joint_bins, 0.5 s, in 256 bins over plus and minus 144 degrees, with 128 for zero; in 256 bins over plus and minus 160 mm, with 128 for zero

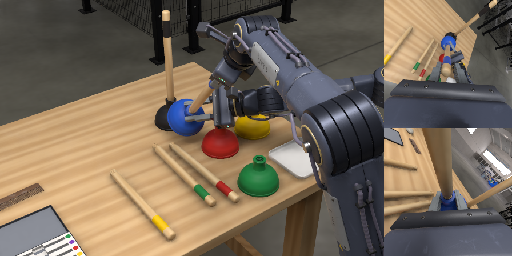R joints 29 70 65 79 48 -15 10, 744 -47 129, 81 53 -24, 53 -51 68, 31. L joints -35 19 -5 78 -22 49 50, 565 29 329, 63 -28 -72, 13 -88 46, 32. Torso joints 406. Camera -97 790 869, 59 -59 -56, -72 -69 -3

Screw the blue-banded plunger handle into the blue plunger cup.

128 128 128 128 128 128 128 50 121 128 118 128 133 127 178 74 128
